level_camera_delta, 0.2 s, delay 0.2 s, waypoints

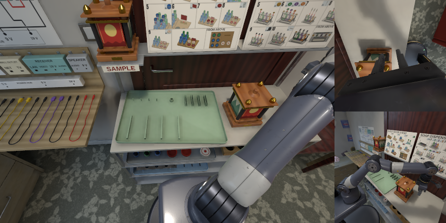R 598 443 461, 0 100 0, 38 0 -93, 34. Base. Camera 691, 0 78 62, 100 0 0

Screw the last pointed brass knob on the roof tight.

R522508474500500500500 B500499500
